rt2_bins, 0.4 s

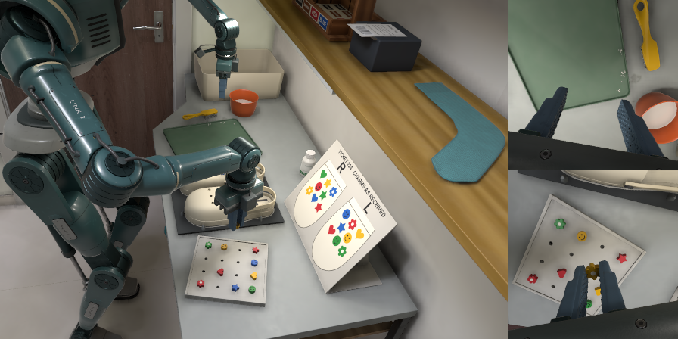R 470 -227 116, 1 0 -100, 75 66 0, 15. L 389 336 181, 0 1 -100, 0 100 1, 60. Base. Camera 453 -982 868, 5 79 -61, 99 2 10

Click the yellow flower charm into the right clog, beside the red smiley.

0 93 212 129 128 128 130 255 128 128 128 128 128 128 116 128 128 128
